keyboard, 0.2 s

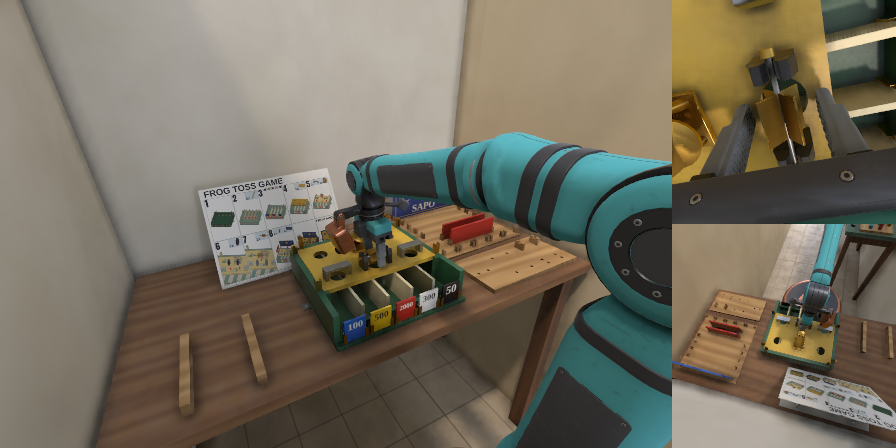R 79 439 707, 8 100 3, 41 -1 -91, 52. Base. Camera 1354, -2 43 90, 100 6 0

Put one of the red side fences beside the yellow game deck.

> d2 r26 w1
